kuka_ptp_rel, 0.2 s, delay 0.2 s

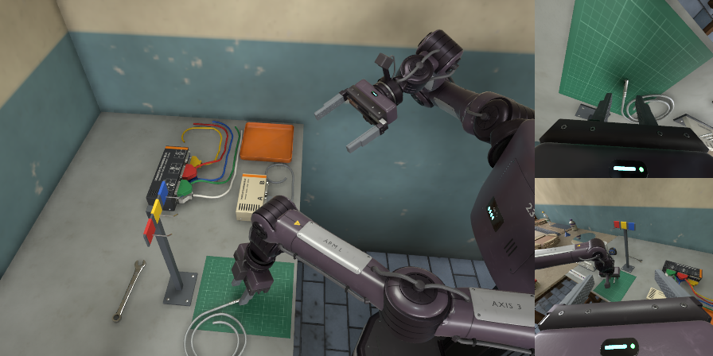R joints 22 66 25 144 -75 -6 -65, 452 -203 379, 81 45 -37, 48 -88 0, 110. L joints 86 -5 -96 40 -75 -19 -23, 664 12 49, 34 14 -93, -39 92 0, 42. Torso joints 716. Camera 597 432 933, 0 -67 -75, -100 -1 0

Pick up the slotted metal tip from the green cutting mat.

R: PTP_REL {A1 0.02, A2 0.03, A3 -0.06, A4 0.01, A5 0.03, A6 -0.03, A7 0.01}
L: PTP_REL {A1 -1.15, A2 -0.07, A3 -0.56, A4 -0.78, A5 1.23, A6 -0.22, A7 -0.41}
L: GRIP(21.8)
